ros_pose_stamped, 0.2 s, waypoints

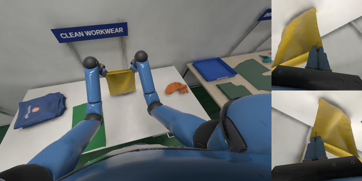R 673 -126 1212, 49 9 -87, -60 76 -26, 4. L 673 117 1212, 48 -9 -87, 60 76 25, 6. Base. Head -12 55. Camera 101 -15 1751, 56 -12 -82, -21 -98 0
right_pose: {position: {x: 0.6727, y: -0.1261, z: 1.2117}, orientation: {x: -0.344, y: 0.903, z: -0.048, w: 0.253}}
right_gripper: {position: 0.0037}
left_pose: {position: {x: 0.6734, y: 0.1171, z: 1.2119}, orientation: {x: 0.341, y: 0.905, z: 0.046, w: 0.249}}
left_gripper: {position: 0.0061}
base: {forward: 0.0000, left: 0.0000, turn_left: 0.000}
head: {pan: -0.211, tilt: 0.961}

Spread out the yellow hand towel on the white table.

right_pose: {position: {x: 0.6439, y: -0.1259, z: 1.1885}, orientation: {x: -0.350, y: 0.906, z: -0.045, w: 0.235}}
right_gripper: {position: 0.0000}
left_pose: {position: {x: 0.6445, y: 0.1173, z: 1.1887}, orientation: {x: 0.347, y: 0.908, z: 0.042, w: 0.233}}
left_gripper: {position: 0.0068}
base: {forward: 0.0000, left: 0.0002, turn_left: 0.000}
